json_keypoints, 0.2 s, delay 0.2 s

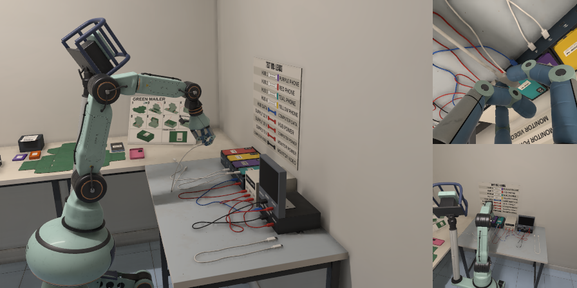R 462 108 193, 24 8 -97, 93 26 25, 20, tips 0 28 101, 13 4 133, -12 1 132. Base. Camera 133 -1500 710, 22 93 -30, 97 -24 -2
{"arm": {"points": [433.9, 98.3, 309.3, 443.4, 102.5, 188.0, 480.9, 112.9, 198.0], "thumb": [0.0, 28.2, 101.5], "index": [13.2, 3.7, 132.8], "middle": [-12.3, 1.4, 131.9]}, "base": [0.0, 0.0, 0.000]}

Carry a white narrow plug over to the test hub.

{"arm": {"points": [504.2, 88.8, 252.5, 502.1, 89.1, 131.9, 527.1, 91.7, 134.1], "thumb": [0.0, 28.2, 101.4], "index": [1.1, 1.4, 125.5], "middle": [-0.2, 2.2, 125.5]}, "base": [0.1, -0.2, 0.000]}
